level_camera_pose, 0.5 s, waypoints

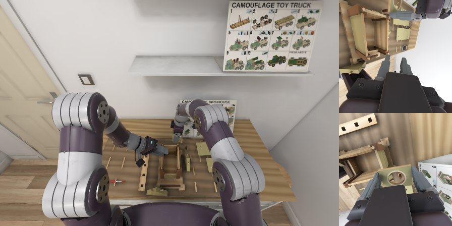R 39 676 511, -15 99 3, 8 -2 100, 82. L -31 602 347, 74 66 9, 67 -73 -11, 30. Base. Camera 867, 0 69 73, 100 0 0
R510669378485599503508498600082 L492651337574566509567427489030 B500500500

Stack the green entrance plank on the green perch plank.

R508662354451587508502492600072
